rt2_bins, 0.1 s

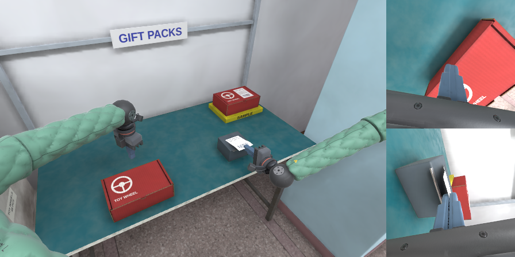R 766 -165 100, 98 13 -14, 14 2 99, 0. L 838 328 136, 0 1 -100, -82 -57 -1, 0. Base. Camera 148 303 773, 75 -26 -61, -32 -95 1

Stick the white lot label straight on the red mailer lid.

0 124 139 137 128 128 128 255 128 128 128 128 128 128 255 128 128 128
